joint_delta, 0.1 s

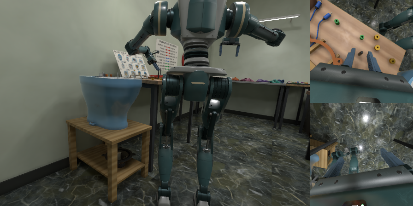R joints 57 66 -39 126 92 -114 55, 347 -297 1023, -1 0 -100, 0 -100 0, 110. L joints 50 43 -40 72 94 -96 -83, 506 249 894, -14 -59 -80, -98 21 2, 36. Torso joints 393. Base. Camera -937 139 846, 98 8 -18, 9 -99 5

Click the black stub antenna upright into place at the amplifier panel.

L492522494571458535602500
